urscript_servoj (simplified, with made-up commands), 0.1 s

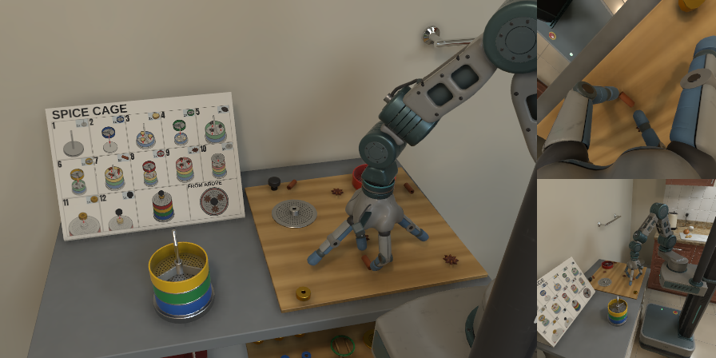R joints 47 -94 22 128 0 31 42, 383 102 43, -1 0 -100, 100 8 -1, 42, tips 0 -30 158, 124 0 138, 0 30 157, -124 0 138. Torso joints 573. Base. Camera -318 449 744, 81 -16 -56, -20 -98 -1
servoj([0.8217, -1.6351, 0.3880, 2.2261, -0.0045, 0.5330, 0.7346])
rq_move(189)
set_thumb([0.000, -0.030, 0.158])
set_index([0.124, 0.000, 0.138])
set_middle([0.000, 0.030, 0.157])
set_ring([-0.124, 0.000, 0.138])
set_torso([0.573])
set_base([0.000, 0.000, 0.0000])

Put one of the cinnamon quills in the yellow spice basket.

servoj([0.8177, -1.6316, 0.4293, 2.2294, -0.0041, 0.4853, 0.7342])
rq_move(188)
set_thumb([0.000, -0.031, 0.158])
set_middle([0.000, 0.031, 0.158])
set_base([0.000, 0.000, -0.0001])
